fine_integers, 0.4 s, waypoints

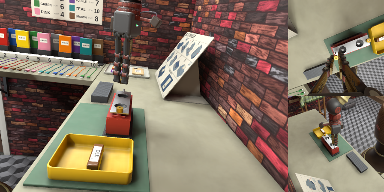R 649 205 127, -1 0 -100, 2 -100 0, 14. Camera 884 -328 286, -27 90 -35, 94 33 12
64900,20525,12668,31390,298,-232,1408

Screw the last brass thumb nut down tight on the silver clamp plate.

65473,20738,11298,31387,1670,-80,618
